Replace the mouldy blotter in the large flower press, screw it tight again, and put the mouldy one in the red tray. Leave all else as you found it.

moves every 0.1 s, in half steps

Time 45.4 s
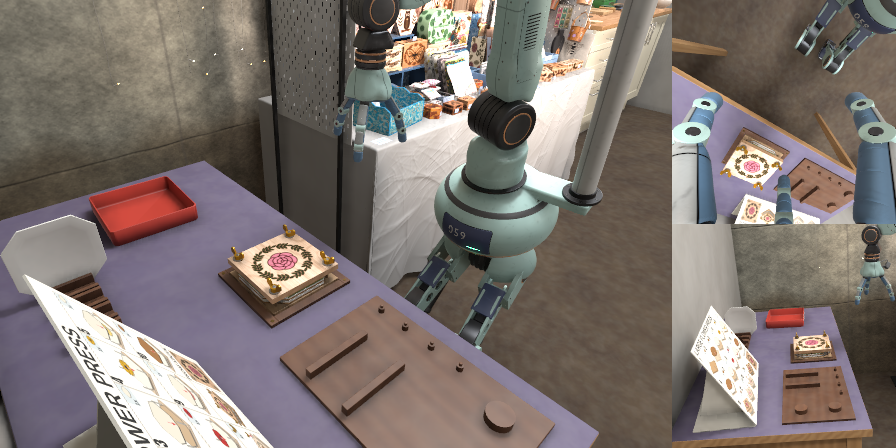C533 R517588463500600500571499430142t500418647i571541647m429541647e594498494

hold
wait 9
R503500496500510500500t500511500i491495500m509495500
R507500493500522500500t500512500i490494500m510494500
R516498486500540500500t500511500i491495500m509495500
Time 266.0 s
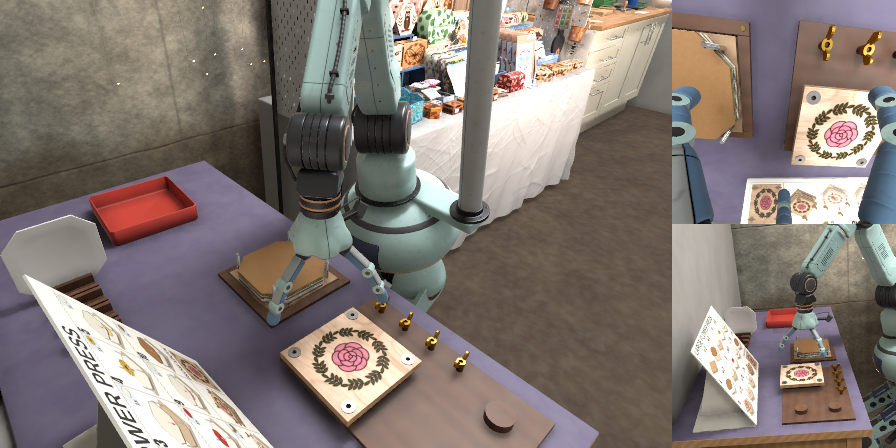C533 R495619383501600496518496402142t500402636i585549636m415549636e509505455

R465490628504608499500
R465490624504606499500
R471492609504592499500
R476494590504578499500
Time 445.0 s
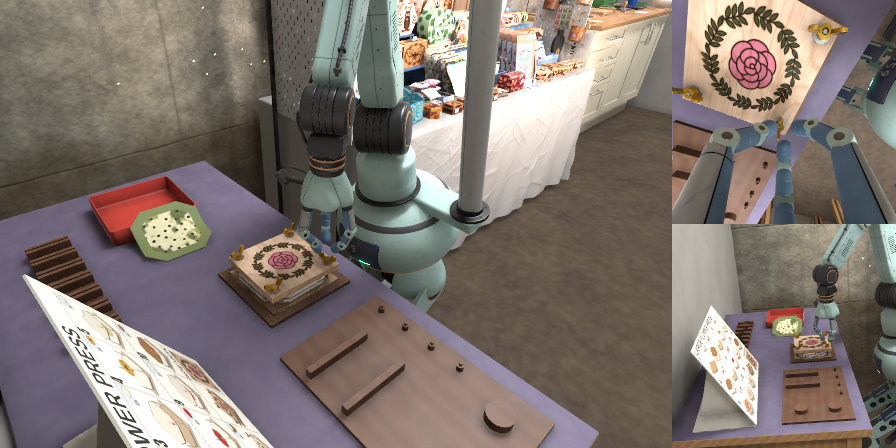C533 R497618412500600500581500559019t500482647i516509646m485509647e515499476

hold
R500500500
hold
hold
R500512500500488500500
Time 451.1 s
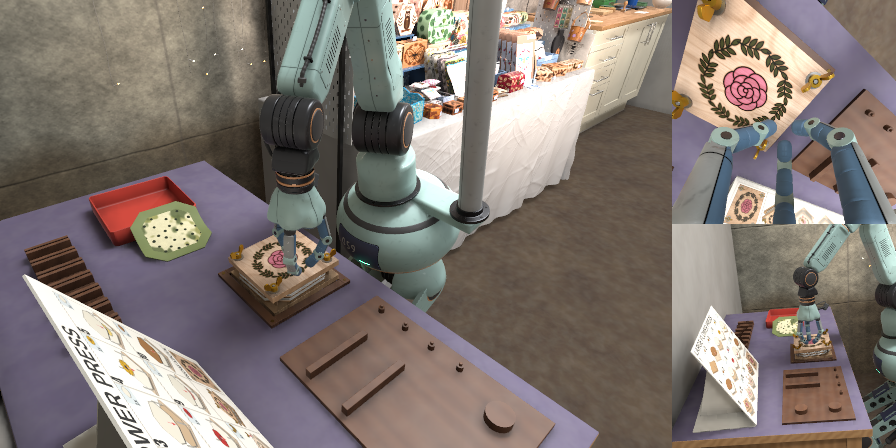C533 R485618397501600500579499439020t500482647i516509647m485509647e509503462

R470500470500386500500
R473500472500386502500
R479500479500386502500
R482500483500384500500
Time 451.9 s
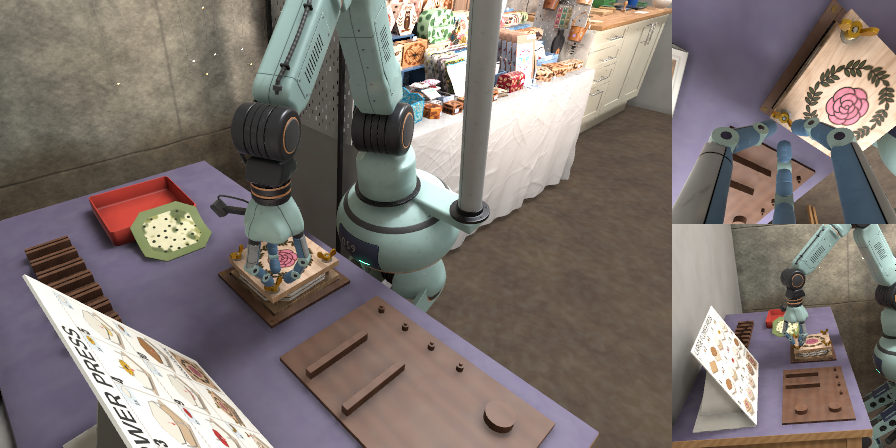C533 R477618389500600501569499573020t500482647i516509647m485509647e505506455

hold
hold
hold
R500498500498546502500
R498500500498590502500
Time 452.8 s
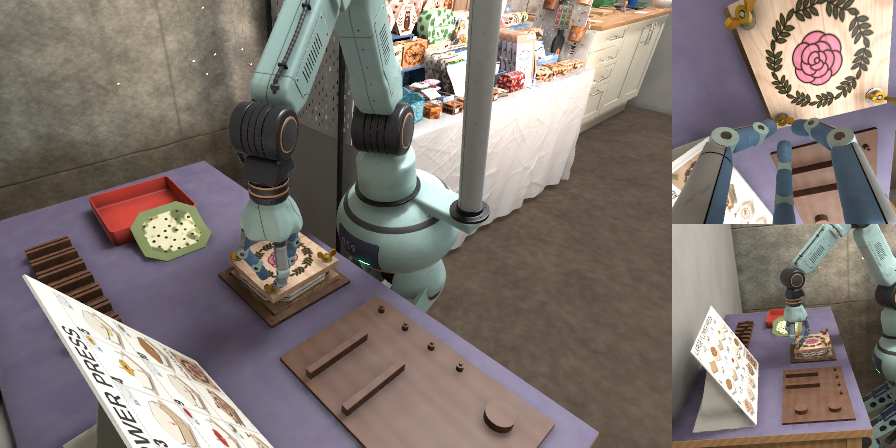C533 R476618390500600500597500477020t500482647i516509647m485509647e505506456

R492500501500610500500
R492500501500608500500
R492500501498610500500
R492500501498610500500
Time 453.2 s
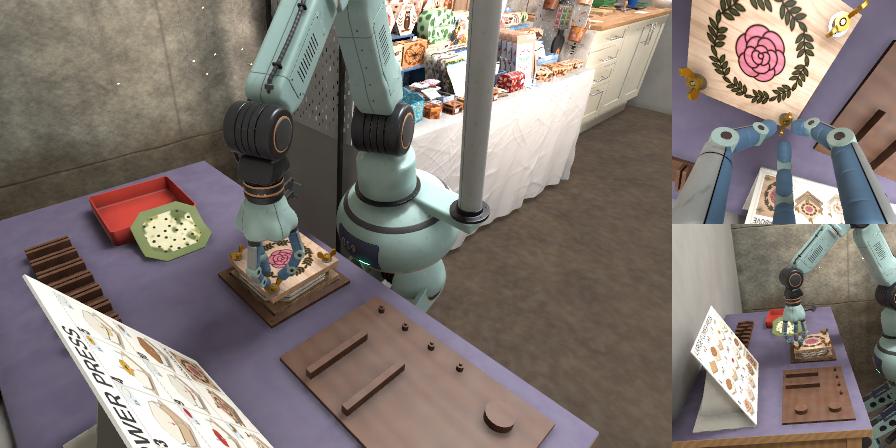C533 R474618390500600500551500414020t500482647i516509647m485509647e504506456

R494500501500610500500
R494500499500610500500
R496500499500610500500
R498504502500602500500
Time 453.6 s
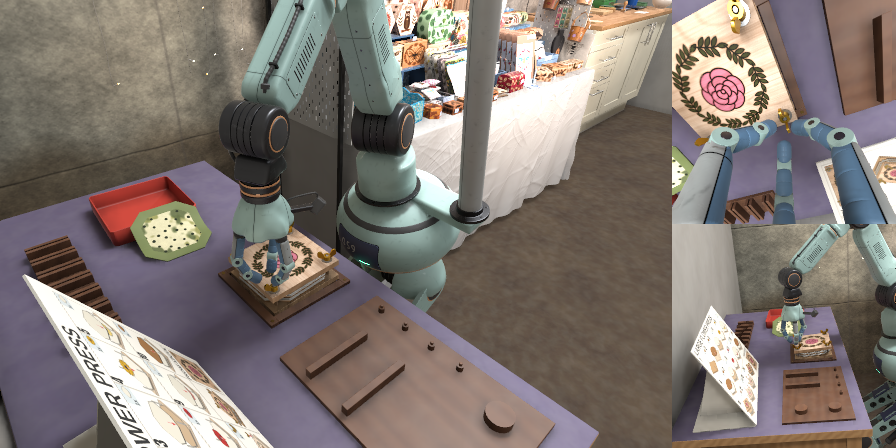C533 R473618390500600500472500404020t500482647i516509647m485509647e504506455

R500518502500564500500
R500530500500524500500
R500524500
R500508500
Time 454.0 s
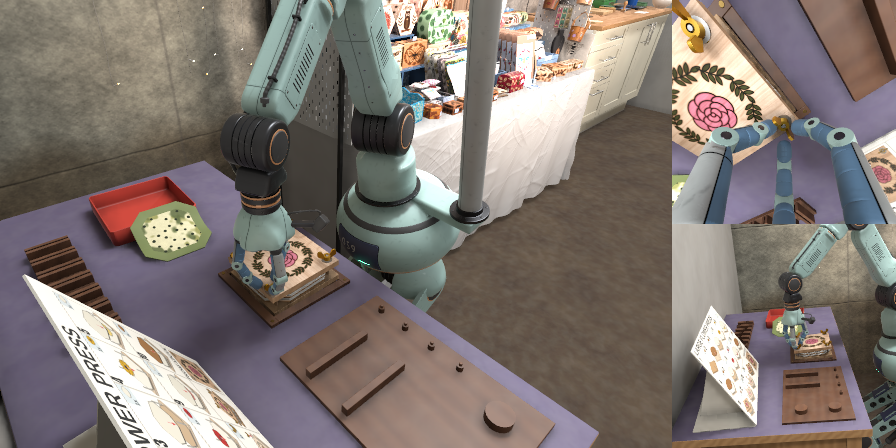C533 R473623390500600500454501411020t500482647i516509647m485509647e503508453

hold
hold
R500502502498534500500
R499504504498564500500
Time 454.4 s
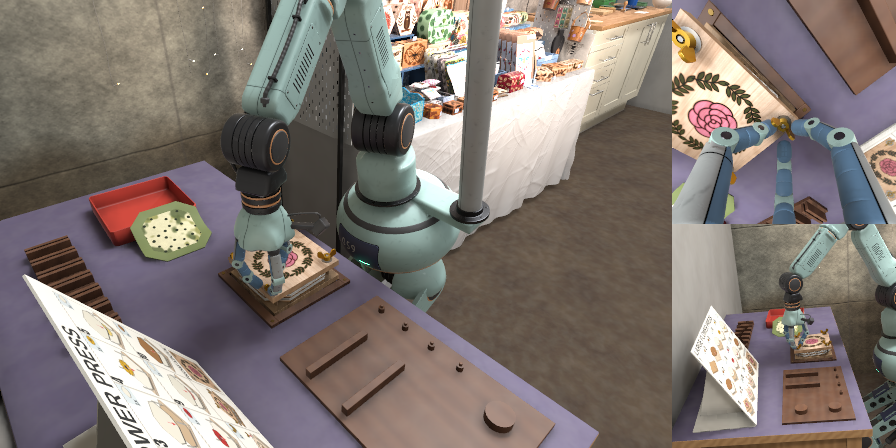C533 R473623390500600499440500420020t500482647i516509647m485509647e503507453

R501504506500556500500
R501502504500538500500
R502502502500526500500
R502502502500524500500
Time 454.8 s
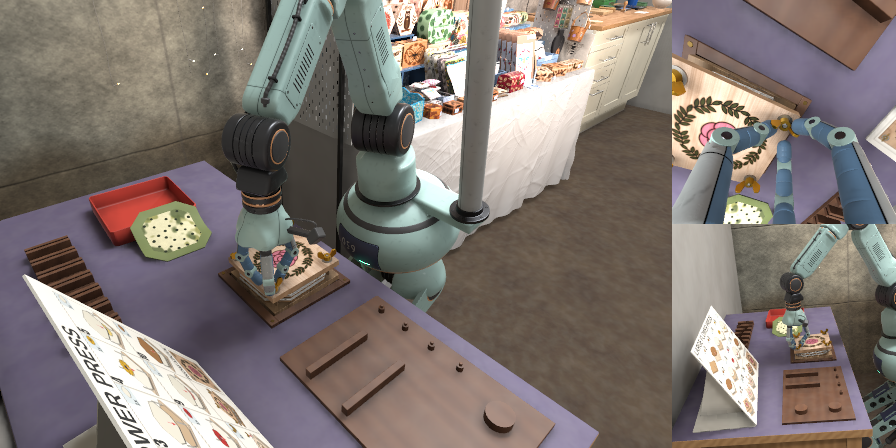C533 R473623391500600500422500438021t500483646i517509647m485509647e503507454

R502500500500524500500i498500500
R502500500500526500500
R502502502500530500500i496500499
R502502502500534500500i495500499
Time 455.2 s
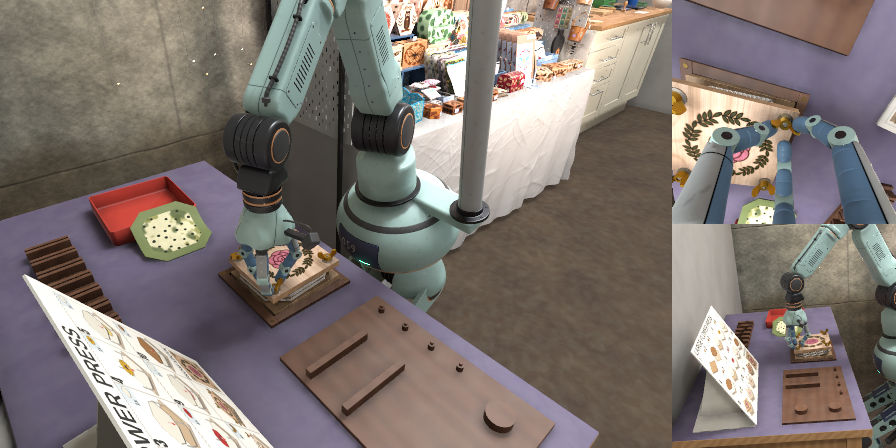C533 R473623392500600500409500458022t500483646i519509648m485509647e503507454

R502502502500536500500i494500499
R502502502500540500500i493500498
R504502503500544500500t500498501i492500498
R504502501500546500500i491500497
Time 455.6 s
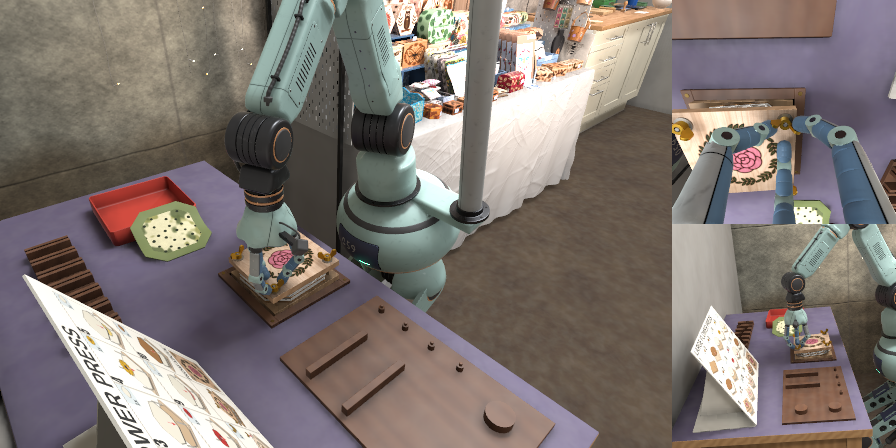C533 R473623392500600499401500483022t500483646i520509648m485509647e504507455

R504502501500546500500i490500497
R504502501500548500500i489501497
R504502501500548500500i489501497
R504502501500548500500i488501496
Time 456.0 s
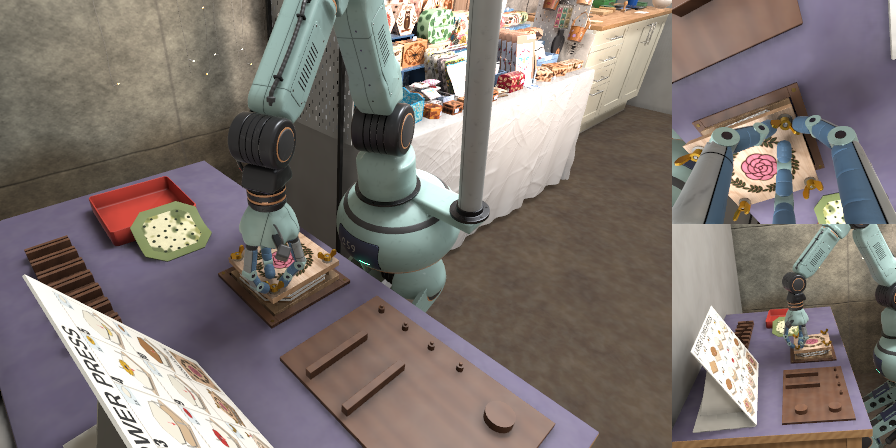C533 R474623392500600499402500522022t500482647i520509648m485509647e504506455

R504500501500546500500i487501496
R504500501500546500500
R504502501500548500500i486501495
R504502499500546500500i485501495
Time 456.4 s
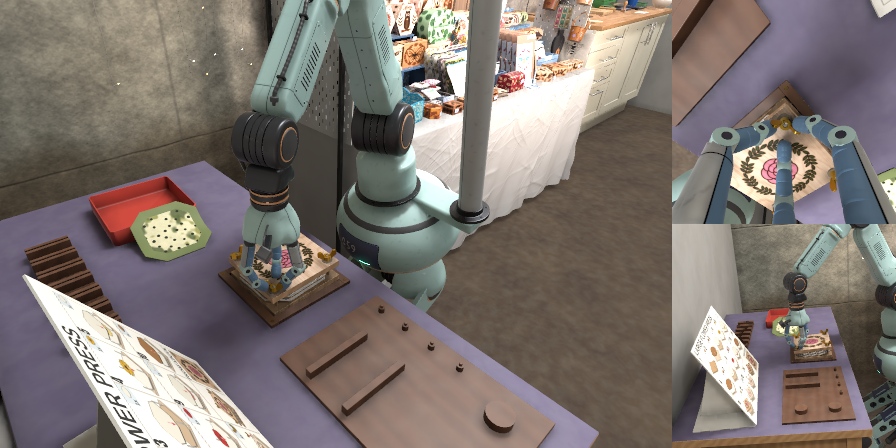C533 R475623392500600499415500553022t500482647i520509647m485509647e504506456

R502500498502534500500t500498500i484501495
R502500500502522500500i483501495
R500502500500518500500i483501494
R500502500500518500500i482501494
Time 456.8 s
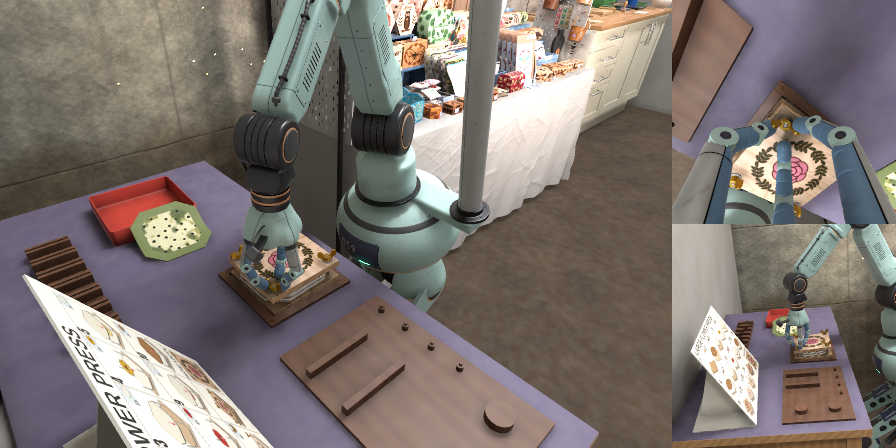C533 R476623392499600500425499567022t500482646i519509647m485509647e504506455

R502502500500518498500i482500494
R502500500500518498500i482500494
R502500500500518500500
R502502500500516500500i481500493
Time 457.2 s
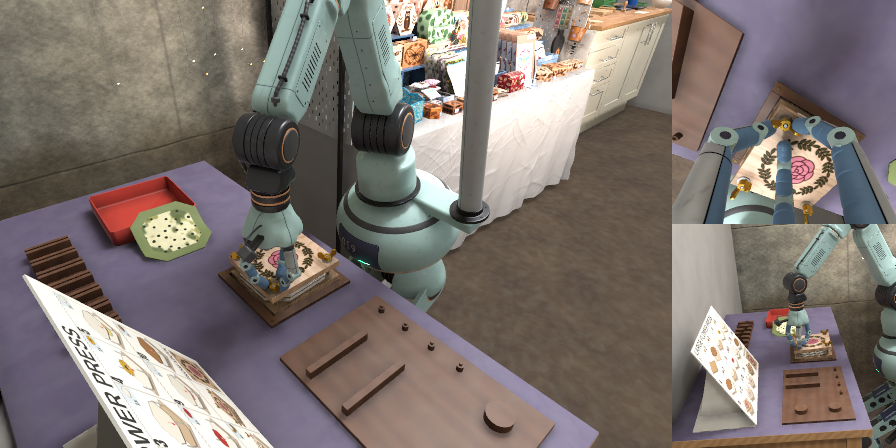C533 R476623392500600500434500575022t500482646i518510648m485509647e504506455

R502502500500516500500t500499501
R502502500500518500500i480500492
R502502500500518500500
R502502500500516500500
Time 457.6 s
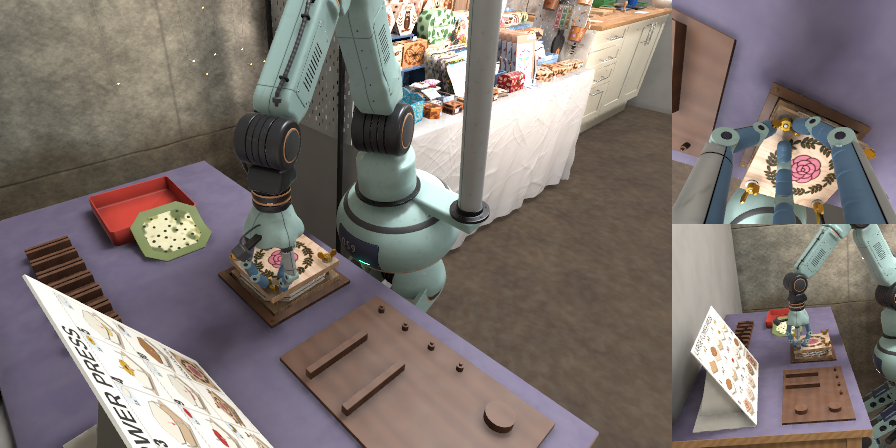C533 R476623392499600500443500582022t500482647i518510647m485509647e504506455

R502502500500516500500
R502502500500518500500i479499491
R502502500500518500500
R502500500500518498500
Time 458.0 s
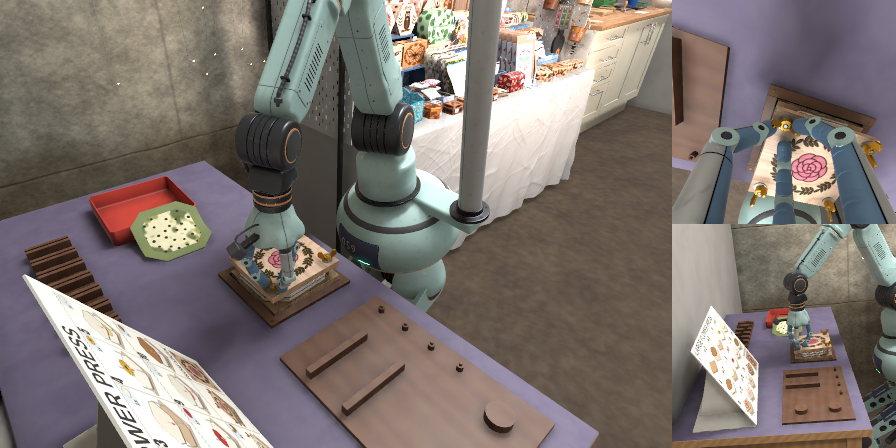C533 R476623392499600500452500588021t500482647i518510647m485509647e505506455

R502500500500518498500i478499491
R502502500500520500500
R502502500500530500500i478498490
R504500499500542500500i478498490
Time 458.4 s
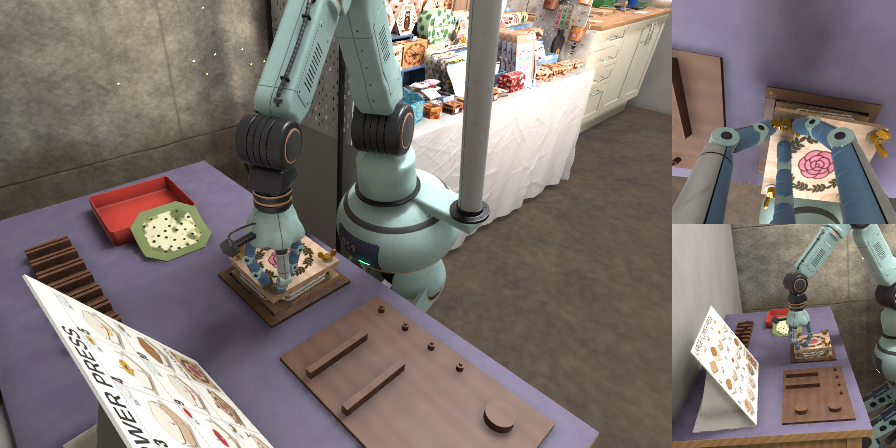C533 R477623392500600500469500595021t500482647i517510647m485509647e505506455

R504500499500548500500
R504502497500550500500i477498490
R503502496500550500500t500499500
R503500496500546498500i476498489
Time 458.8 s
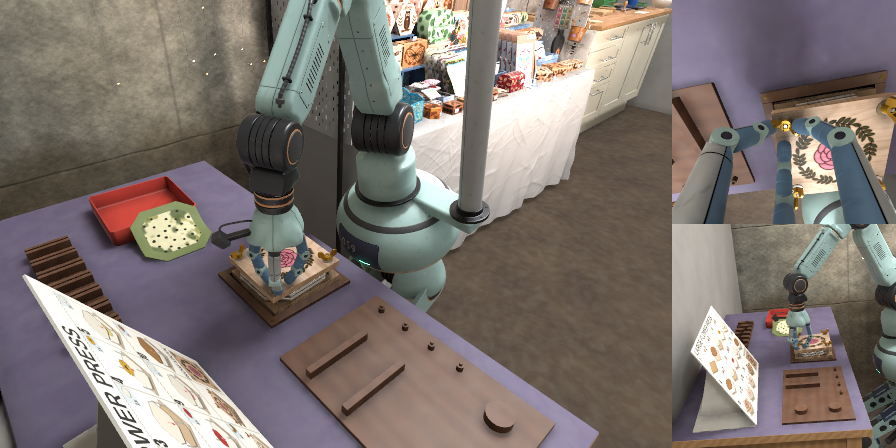C533 R477623391499600500503500600021t500482647i518509647m485509647e505506455

R502500498500528498500
R502502498500512500500i476498489
R502502500i476498489
Ri476498489
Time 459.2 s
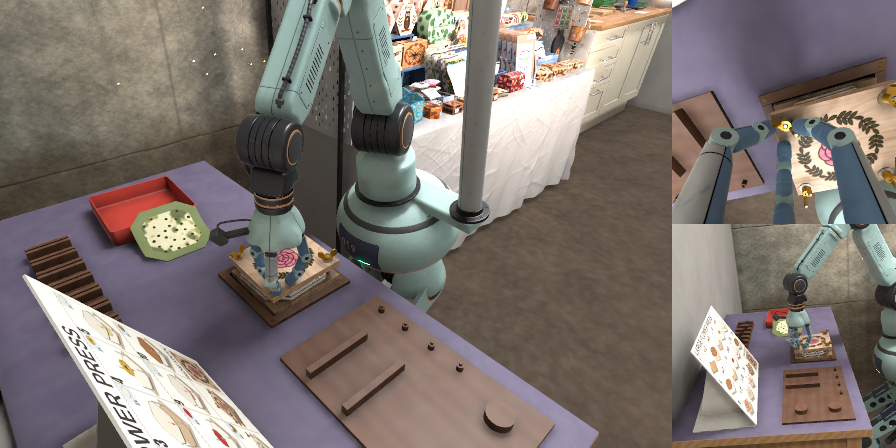C533 R477623391499600500511500599021t500482647i517509647m485509647e505507454

Rt500500501i479499491m501499500
R502500500500498500500t500502499i491498496m503498498
R502500500500488500500i495498498
R502500502500478498500i496498499
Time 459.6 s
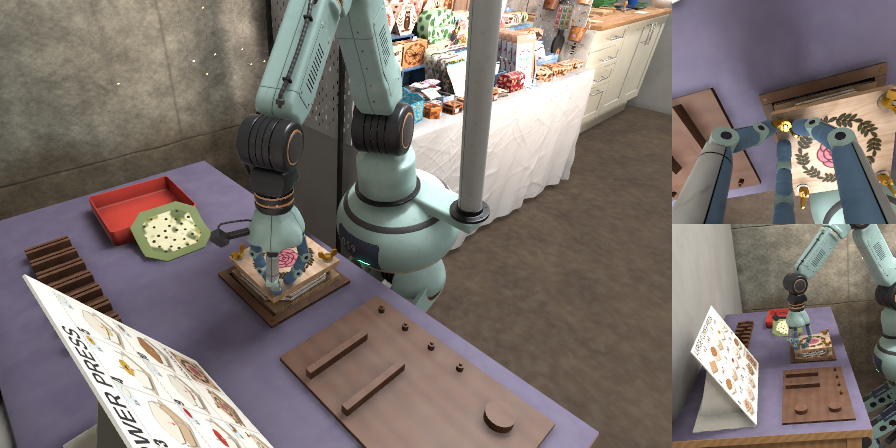C533 R477623391499600500504500600019t500482646i517510647m487508645e505507454

R500500502500472498500m501499500
R500500502500468500500i497499499m500500501
R500500502500464500500t500499500i499499499m498501501
R498500502500462500500t500493501i505502500m493504501
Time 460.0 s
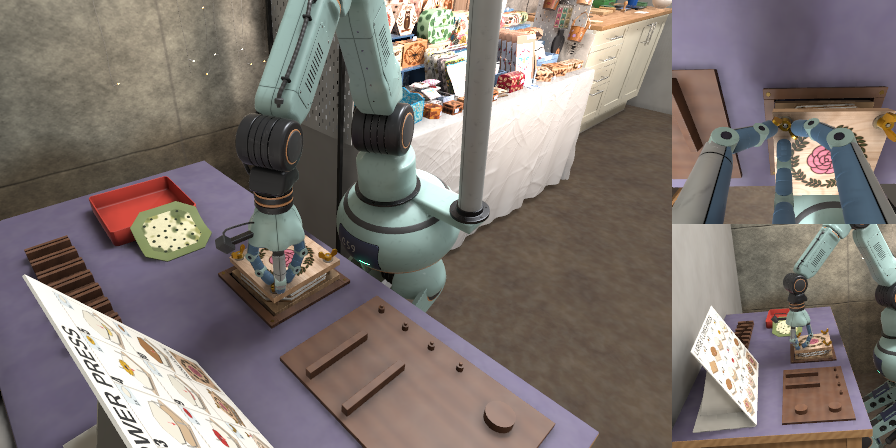C533 R477623391500600500480500598018t500483646i515509646m486508646e505506455

R497500504500462500500i506503500m492505501
R498500502500472500500
Rt500498500
R498500500500496500500
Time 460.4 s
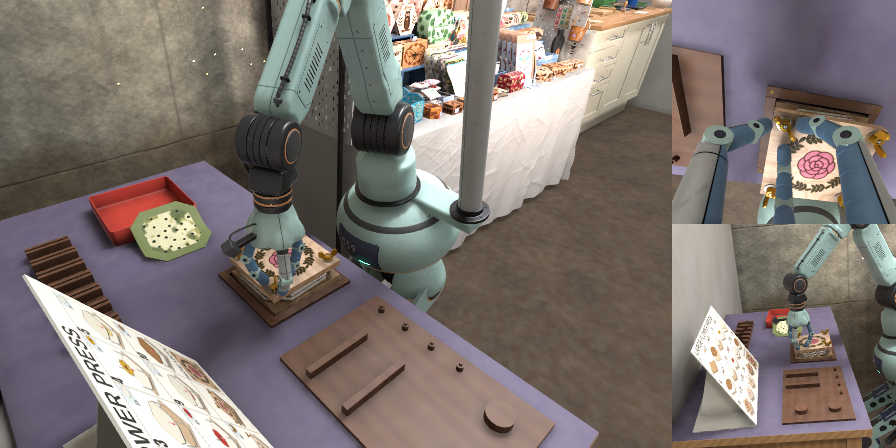C533 R477623392500600500464500593032t500476647i521512647m479512647e504506455

hold
hold
R500498500500494500500
R500490500500458500500
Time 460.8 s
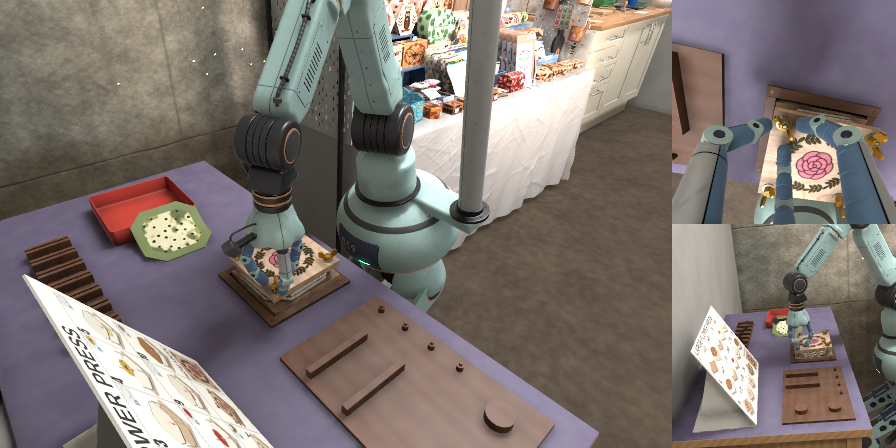C533 R477623392500600500458500591032t500476647i521512647m479512647e504506455

R500480500500418500500t500505500i496498500m505497500
R502476500500398500500
R500476500500398500500t500505500i496498500
R498486500500394500500t500503499i496498499m504497498
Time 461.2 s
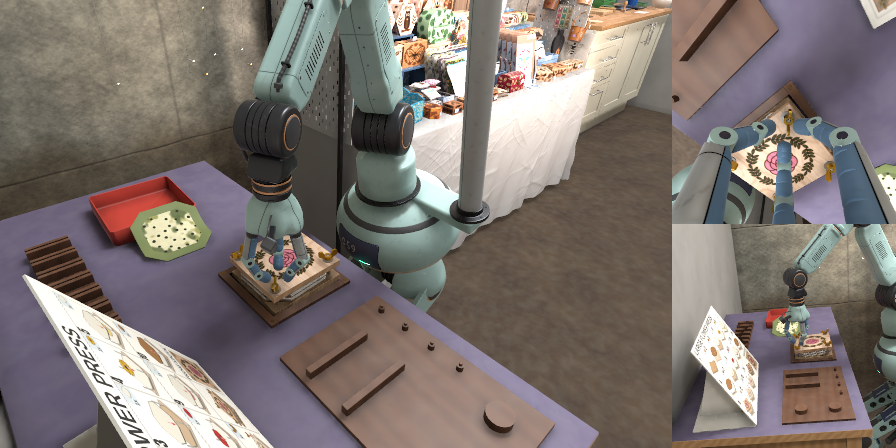C533 R477618392500600500412500547024t500481647i518510647m483510647e506505458

R498496500502396500500t500510496i487492494m513492493
R497500496502394500500t500503499i496498498m505497498
R495500493500394500500t500507497i491494495m510494495
R495500493500394500500t500495502i505503503m493504503
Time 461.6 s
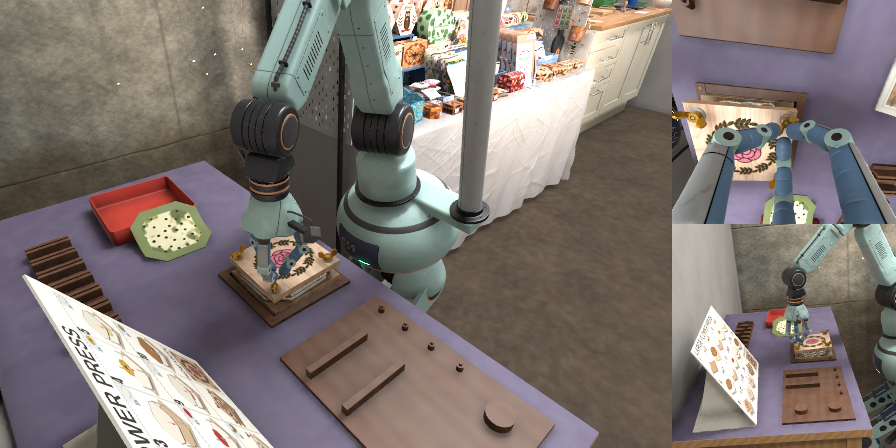C533 R476618391500600499407500463005t500488644i509505643m493504642e506505457

R495500493502396500500t500495502m493504503
R493500493502394500500m492505504
R493500491500394500500
R493500493500396500500
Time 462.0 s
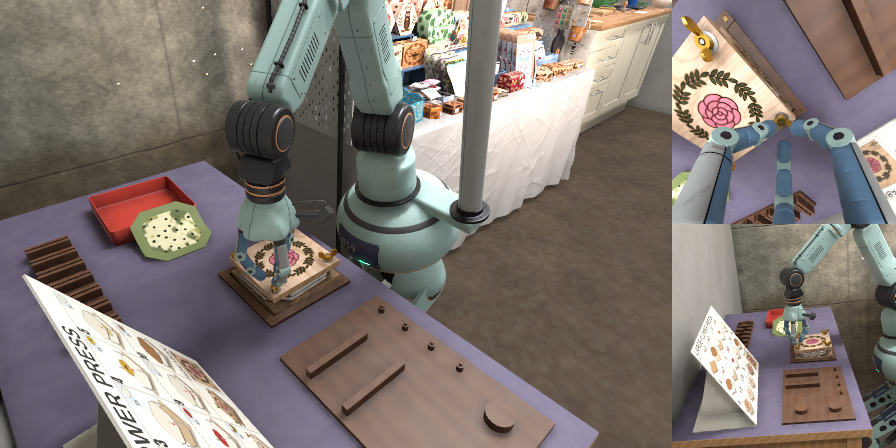C533 R474618389500600500461500408019t500482646i515509646m485509646e505506456

R495500493500394500500
R497500496502396500500
R498500498502402500500
R500500498500438500500
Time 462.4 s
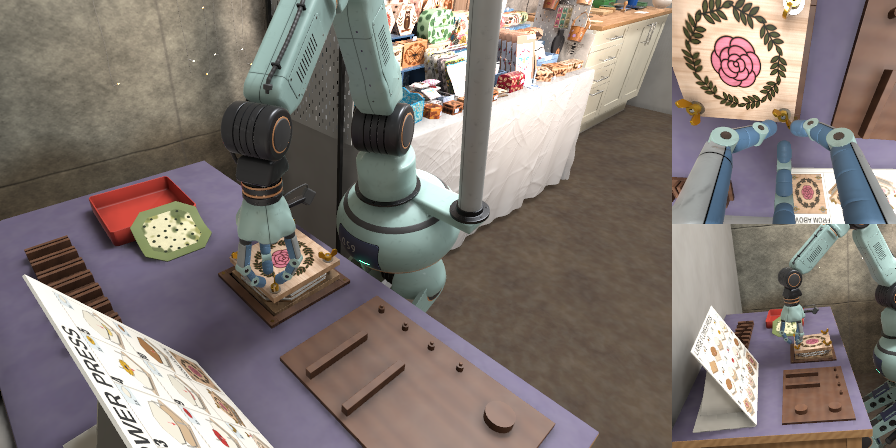C533 R474618388500600500532500405019t500482646i515509646m485509646e504507455

R500500500500476500500
hold
hold
hold
R500512500500498500500
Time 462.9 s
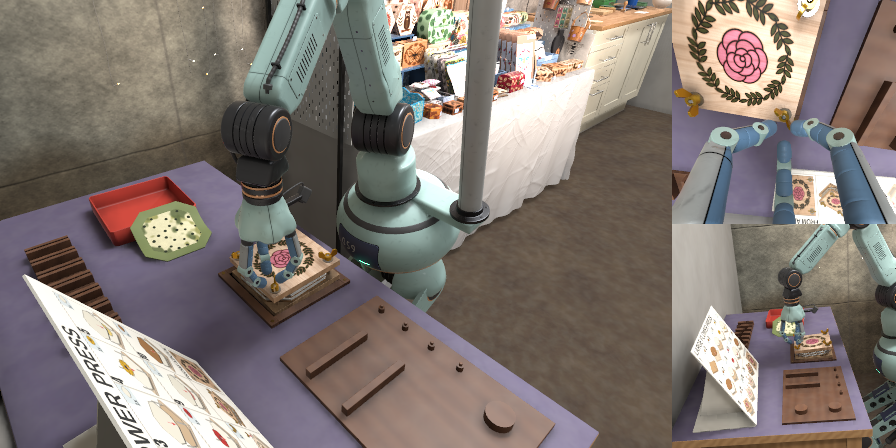C533 R474618388500600500536500407019t500482646i515509646m485509646e504507455

R502522502500496500500
R502524502500494500500
R502518500500494500500
R500510500
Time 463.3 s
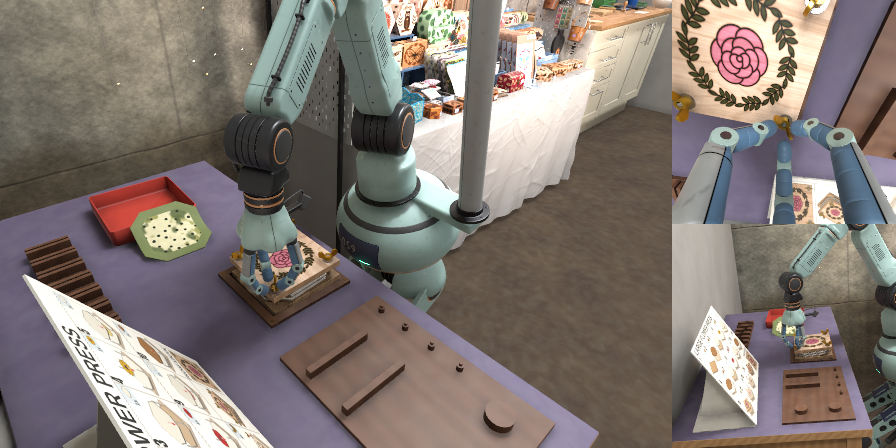C533 R474622389500600500539500408019t500482646i515509646m485509646e503508453

R500504500
hold
hold
R498502502500534500500
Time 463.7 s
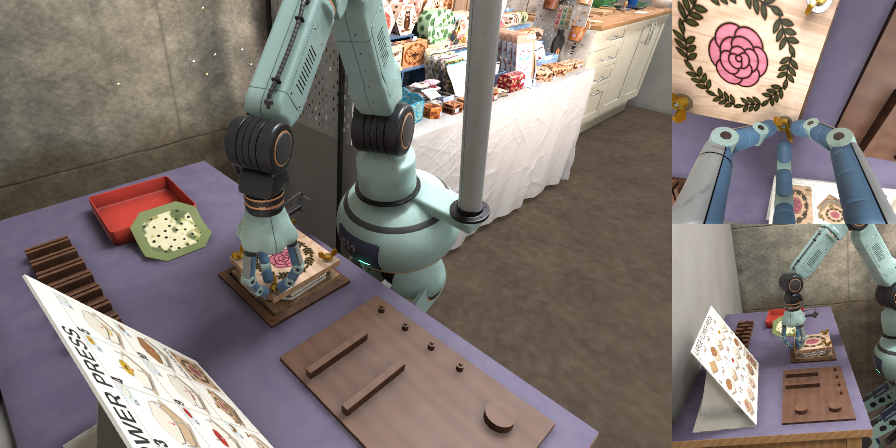C533 R474623389500600500537500407019t500482646i515509646m485509646e503508453

R496504503500564500500
R497502504500558500500
R498500502500536500500
R500500502500526500500
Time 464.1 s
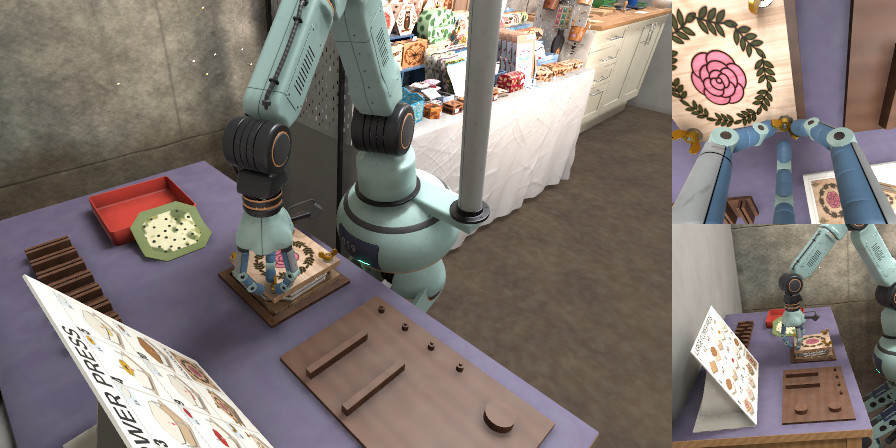C533 R473623389500600500500500400020t500482646i516509647m485509646e503508453

R500500502500524500500
R500500502500524500500
R500500502500526500500
R500500502500530500500
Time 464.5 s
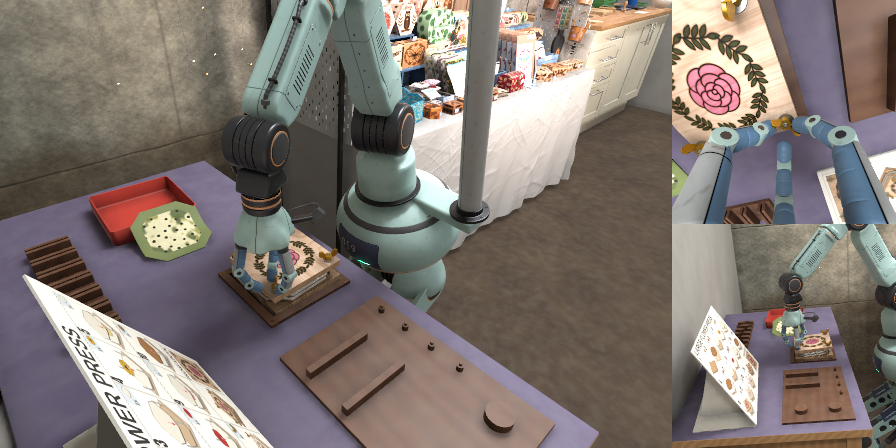C533 R473623390500600500481500402022t500482646i520508647m485509646e503508453

R499500504500534500500i495501499
R501500504500538500500t500500501i493502499
R501502504500542500500i491501498
R504502503500544500500i489501498
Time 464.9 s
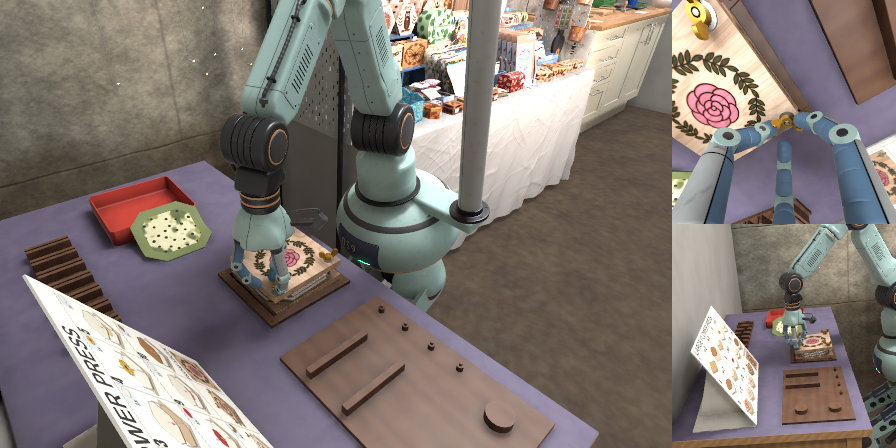C533 R472623391500600500455500410024t500484647i525507648m485509646e503507454

R504502503500546500500i487501497
R504502501500536500500t500497500i484501496
R504502501500524500500t500496501i481501495
R504504499500520500500i478502494
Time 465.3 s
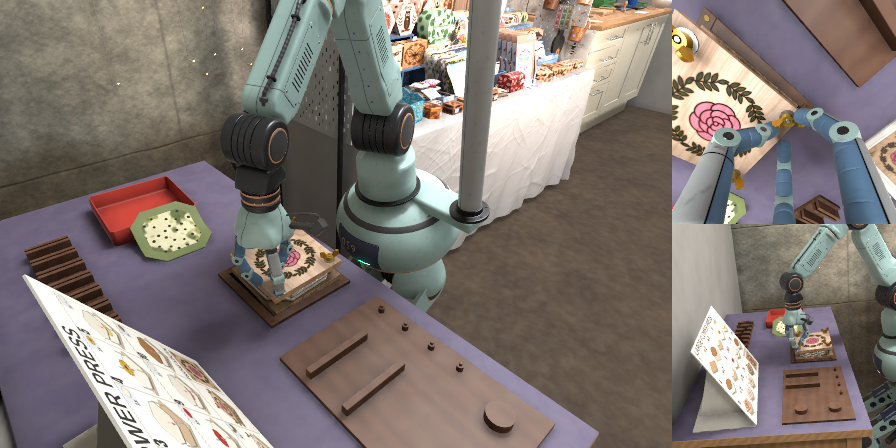C533 R472623391501600500437500422025t500485645i528505649m485509646e503507454

R504502501500520500500t500494502i476503494
R504502501500520500500i473504493
R500500498500498500500t500493502i471504492
Rt500492503i468505491
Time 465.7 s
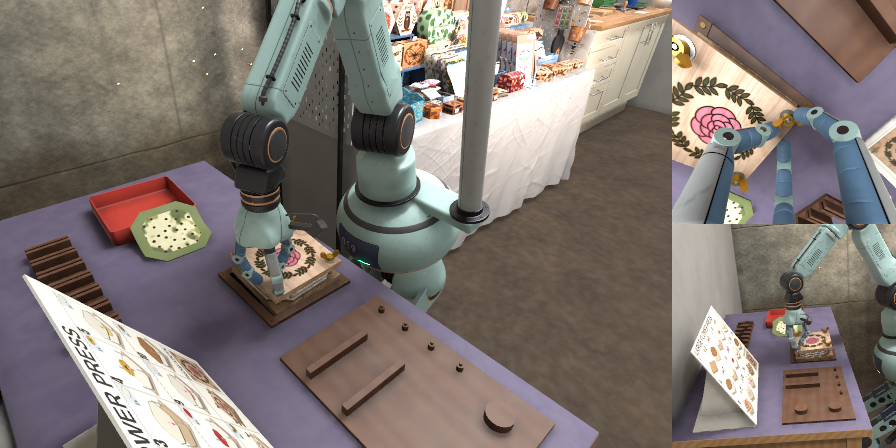C533 R472623391501600499435500424025t500485645i529504649m485509646e503507454

Rt500491503i467505489
Ri465505488
Rt500491503i464506487
Rt500495502i466507489m501499500
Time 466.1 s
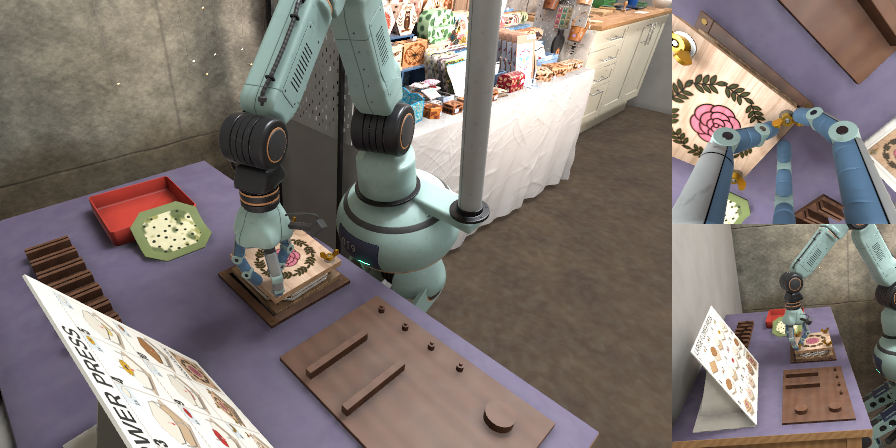C533 R472623391501600499436500424025t500484646i528504649m485509646e503507454

R502500498502498502500t500499501i479505495m502498499
R503500496502490502500t500500501i484504496
R503500496502482502500t500500501m502499499
R503500494502474502500t500500499i487498497
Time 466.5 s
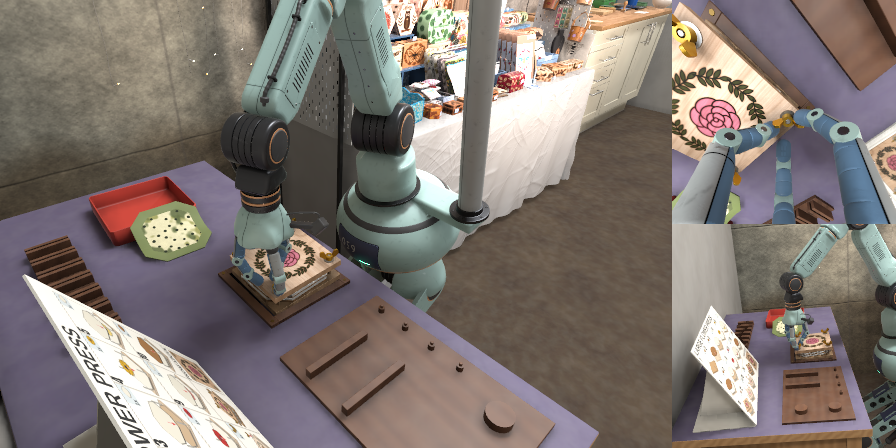C533 R472623391500600500445500417022t500485646i527506648m487507645e503507454

R503500494500470502500t500499500i489498497
R501500494500466500500t500498500i491499498m498501501
R503500492500454500500t500493500i497502498m493504501
R503500490500442500500t500492500i499503499m492505501
